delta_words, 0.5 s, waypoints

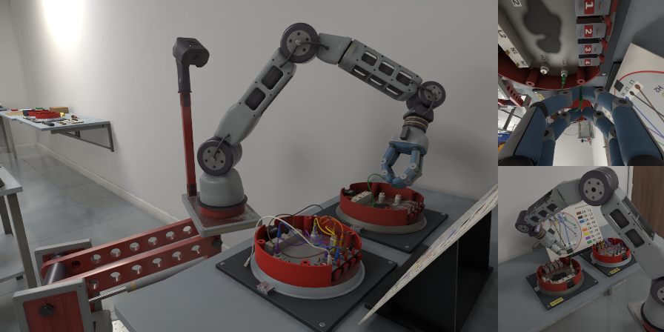R 381 281 821, -42 81 -40, 68 -1 -73, 0, tips 18 -7 145, 18 8 144, -18 9 147, -18 -7 146. Base. Camera 414, -1 27 96, 100 2 0

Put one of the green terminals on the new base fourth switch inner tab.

R left 27 up 13 away 5 tipaway 15 tipright 15t500539468i500452455m500500500r500499500
